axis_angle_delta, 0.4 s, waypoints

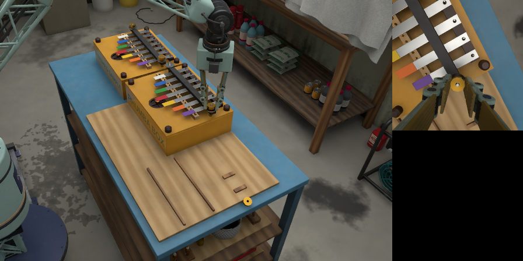R 851 -302 182, 0 0 -100, 80 -60 0, 29. Base. Camera 206 -1215 1072, 39 62 -68, 86 -51 3

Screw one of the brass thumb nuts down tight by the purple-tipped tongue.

position: 0.0 0.0 0.0; rotation: 0.00 0.00 -1.00 40.6; gripper: 2.1
base: 0.0 0.0 0.0
